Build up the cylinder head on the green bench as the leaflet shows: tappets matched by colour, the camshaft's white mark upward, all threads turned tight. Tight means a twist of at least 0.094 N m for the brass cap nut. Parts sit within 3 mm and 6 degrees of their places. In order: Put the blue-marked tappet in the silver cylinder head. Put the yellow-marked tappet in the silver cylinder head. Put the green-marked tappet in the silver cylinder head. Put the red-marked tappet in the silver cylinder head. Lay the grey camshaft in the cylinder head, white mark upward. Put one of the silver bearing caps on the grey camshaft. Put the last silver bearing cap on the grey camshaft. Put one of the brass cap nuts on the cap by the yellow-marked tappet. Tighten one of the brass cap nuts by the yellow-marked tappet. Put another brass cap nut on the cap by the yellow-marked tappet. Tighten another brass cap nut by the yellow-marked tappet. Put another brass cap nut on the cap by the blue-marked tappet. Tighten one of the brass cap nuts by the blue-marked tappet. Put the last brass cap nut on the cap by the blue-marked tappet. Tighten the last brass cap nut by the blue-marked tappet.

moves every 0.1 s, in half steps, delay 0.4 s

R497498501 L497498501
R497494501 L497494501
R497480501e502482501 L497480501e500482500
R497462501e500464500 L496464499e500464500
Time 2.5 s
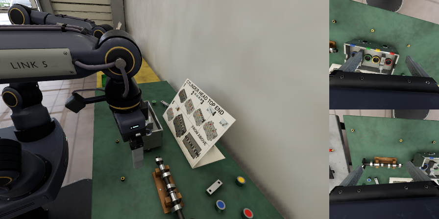C536 R481578314500600500454500589110e406520293 L443587409500600500454500589110e366521422

R496450499e500456500 L496452499e500456500
R496450499e502458501 L497450501e500460500
R497452501e501460503 L497452501e500460500
R497460501e501460503 L497460501e502460501
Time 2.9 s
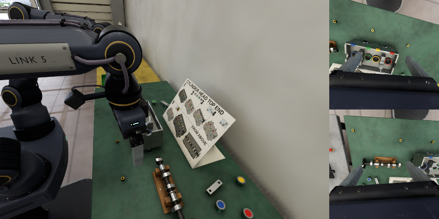C536 R482574314500600500454500589110e406516293 L443583409500600500454500589110e366517422

R497462501e502458501 L497462501e502458501
R496472501e500460500 L498472499e502460501
hold
R498496499 L497498501
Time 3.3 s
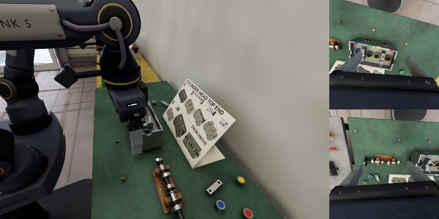C536 R482563314500600500454500589110e406507293 L443572409500600500454500589110e366508422

hold
hold
hold
B501500500
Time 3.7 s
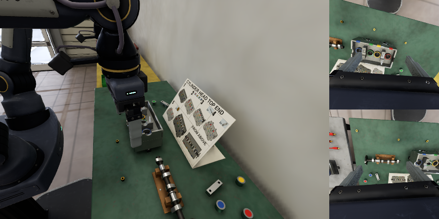C536 R481560314500600500454500589110e406502293 L443569409500600500454500589110e366503422

B508498500
B519494500
B531489500
B542486500
B550484500
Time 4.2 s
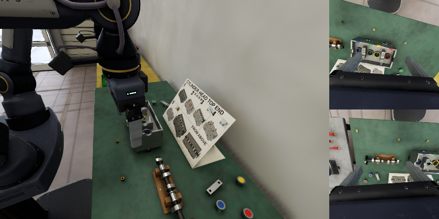C536 R482560314500600500454500589110e407502293 L443569409500600500454500589110e367503423

B556482499
B558481499
B559481500
B553483500
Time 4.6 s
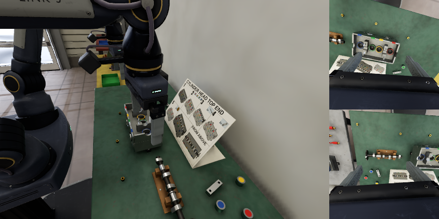C536 R497560316500600500454500589110e426502296 L459569412500600500454500589110e386503426

B547485500
B539488500
B528491500
R495498503 B515495500
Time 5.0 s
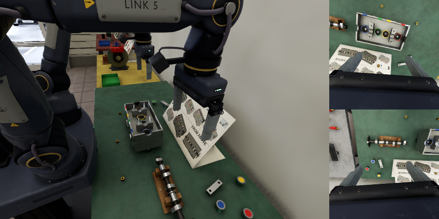C536 R525560321500600500454500589110e451502301 L487569417500600500454500589110e412503430

hold
hold
hold
hold
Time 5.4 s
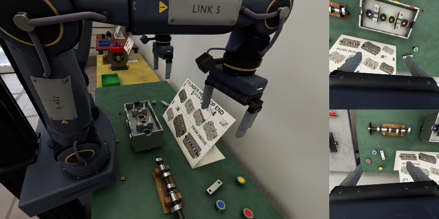C536 R540560324499600500454500589110e464502303 L502569419500600500454500589110e424503432

hold
hold
hold
R504518495500500500460 L489502522
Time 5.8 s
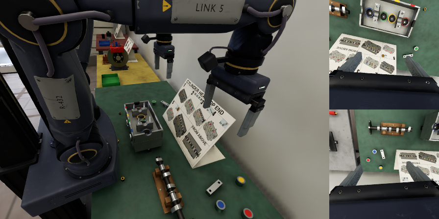C536 R540560324500600500454500589110e464502303 L501569419500600500454500589110e425503432

R514542490500498500460 L481506544
R524564485500496500460 L471508568
R530576480500496500460 L463510585
R530586478500496500460 L461510592
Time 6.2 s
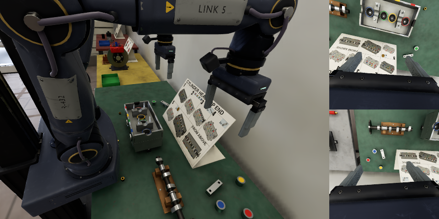C536 R540560324500600500454500589110e465502303 L502569419500600500454500589110e424503433

R530588478501496498500 L460512594
R528590478 L460512594
R528590480499496497500 L460510594
R525590483 L461510592
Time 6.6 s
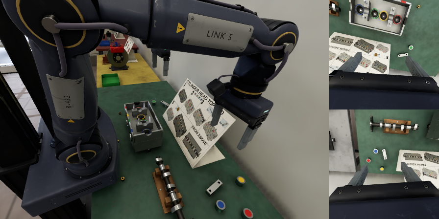C536 R547576320499600500452499588068e472504306 L496571436500600500454500589110e417503438

R522592484501496498500 L459512592
R518594485501496498500 L461514592
R515596488500496500500 L463516585
R514598490500496500500 L474524561
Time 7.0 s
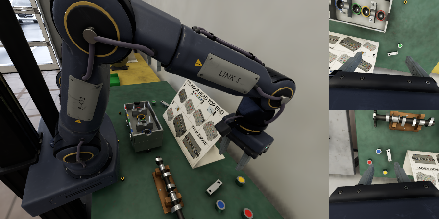C536 R553596315500600500449500586050e483508309 L487574457500600500454500589110e411503443

R511594493501496498500 L486530529
R506596494501496498500 L492522510
R504590495499496497500
R501570498 L498498499
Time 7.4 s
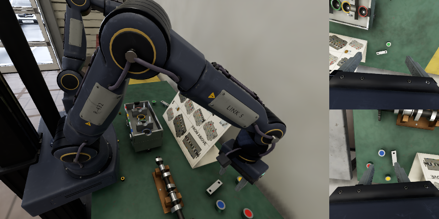C536 R558618312499600500447499585050e495516310 L480578476500600500454500589110e409504446

R498548499500498500500
R498522499
R498506499
R497498501
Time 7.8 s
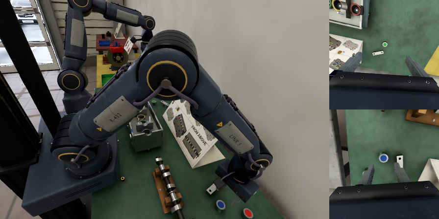C536 R559639311500600500444500583050e505525311 L479582478500600500454500589110e409504447

hold
hold
hold
R498496499
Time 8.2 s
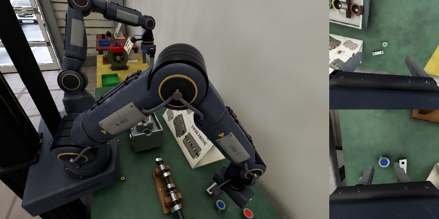C536 R559643311500600500444500583050e507527311 L479582478500600500454500589110e409504447

R496496499 L496498499
hold
hold
hold
R500512500
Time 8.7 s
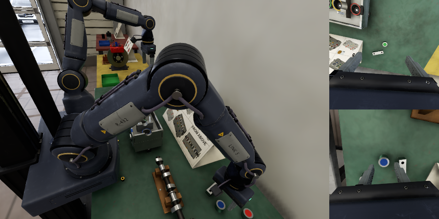C536 R559643311500600500444500583050e506526311 L479582478500600500454500589110e409504447

R502526501
R502534501
R499532502
R497526501
R498520499
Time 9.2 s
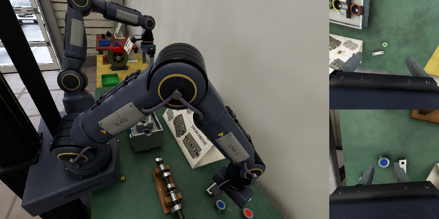C536 R559645311500600500444500583050e508528311 L479581478500600500454500589110e409504447

R498510499
hold
hold
R498498499501498498469
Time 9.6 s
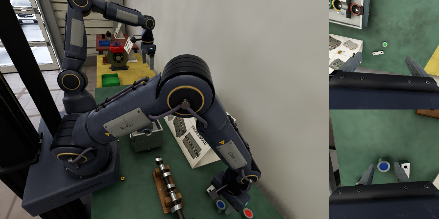C536 R560652311500600500444500583050e511532311 L479581478500600500454500589110e409504447

R498498499
R498498499500500500500
hold
hold
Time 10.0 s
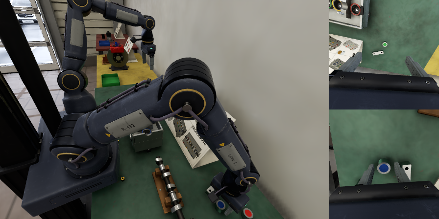C536 R560653311500600500443500582050e511532311 L479581478500600500454500589110e409504447

hold
hold
hold
R497494501
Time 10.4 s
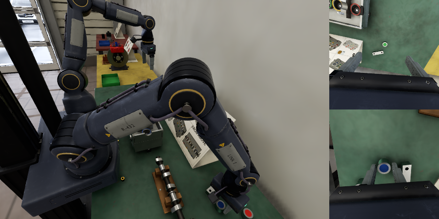C536 R560653311500600500443500582032e511532311 L479581478500600500454500589110e409504447

R495476503500496500500
R492456506500490500500
R473444525500480500500
R451442545500472500500
R438448560500468500500
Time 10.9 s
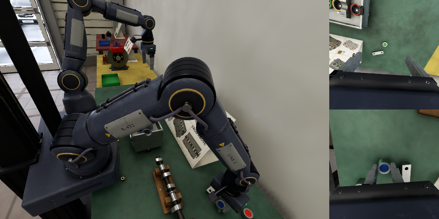C536 R559651312500600500442500581031e510531311 L479582478500600500454500589110e409504447

R432458564500468500500
R430460565500468500500
R432460566499470502500
R432462566499470502500
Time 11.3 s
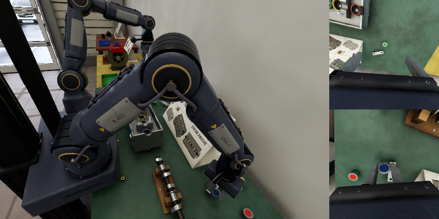C536 R551639320501600500428500569031e501520312 L479581478500600500454500589110e409504447

R430462565500470500500
R429460567500470500500
R429460567500470500500
R430462565501468503500
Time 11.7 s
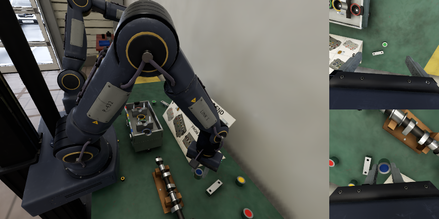C536 R536631335500600500413500550031e490511315 L479581478500600500454500589110e409504447

R432462564501468503500
R429460567500470500500
R429460567500470500500
R432462564499470502500
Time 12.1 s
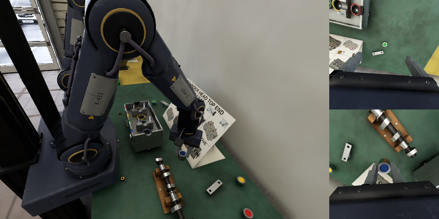C536 R521623350501600500404501528031e481506315 L479582478500600500454500589110e409504447

R432462566501468503500
R429462567502468501500
R431462563500470500500
R432464564500470500500
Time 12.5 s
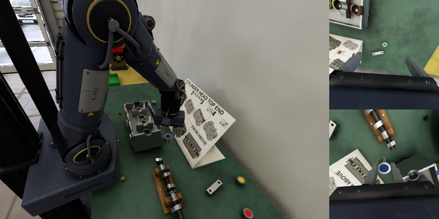C536 R506614364500600499400501505031e474503316 L479581478500600500454500589110e409504447

R437468561502472501500
R455492542501476503500
R472514522499480502500
R489516509500488500500
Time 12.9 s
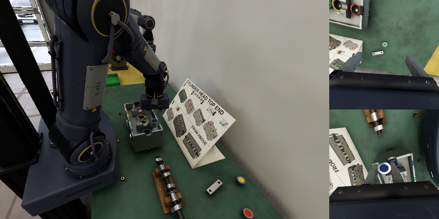C536 R490606379501600500402501481031e471501318 L479582478500600500454500589110e409504447

hold
hold
hold
hold
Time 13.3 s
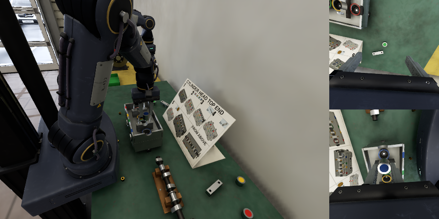C536 R484607386500600499406500467031e473502323 L479582478500600500454500589110e409504447

hold
R501500496
hold
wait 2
R499522497
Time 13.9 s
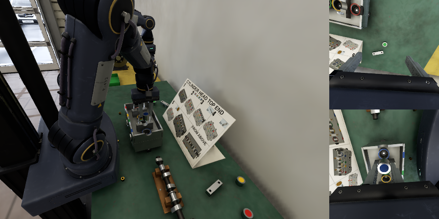C536 R484607386500600500406500466031e473502323 L479582478500600500454500589110e409504447

R499546497
R499564497
R499570497
R499560497
R498546499
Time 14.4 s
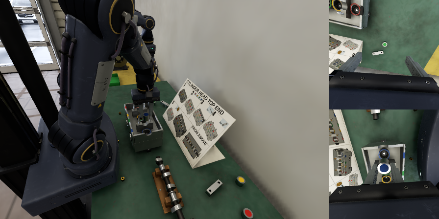C536 R484610385500600500406500466031e475502327 L478581478500600500454500589110e409504447

R498534499
R499526497
R499522497
R499520497
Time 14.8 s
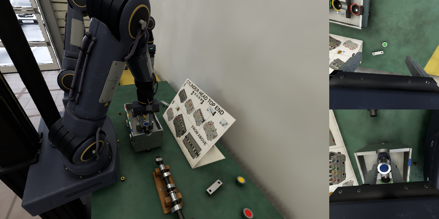C536 R484624385500600500406500466031e480506336 L479582478500600500454500589110e409504447

R499512497
hold
hold
R498500499500500500514
